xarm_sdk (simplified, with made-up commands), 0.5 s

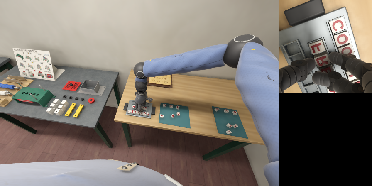R 589 179 39, -1 -1 -100, -98 22 1, 9, tips 0 -29 176, 15 15 177, -15 -11 160. Base. Camera 130 25 796, 60 22 -77, 34 -94 0
arm.set_servo_cartesian([588.8, 179.5, 38.7, 179.7, -0.7, -102.8])
arm.set_gripper_position(49)
arm.move_thumb(0.0, -29.2, 176.3)
arm.move_index(15.2, 14.8, 177.0)
arm.move_middle(-15.2, -10.7, 159.7)
base.move(0.0, 0.0, 0.0)

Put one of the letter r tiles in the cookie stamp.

arm.set_servo_cartesian([588.9, 179.5, 41.0, 179.6, -0.7, -102.8])
arm.set_gripper_position(98)
arm.move_thumb(0.0, -35.3, 178.3)
arm.move_index(15.2, 19.0, 177.7)
arm.move_middle(-15.2, -10.7, 159.6)
base.move(0.0, 0.2, 0.0)
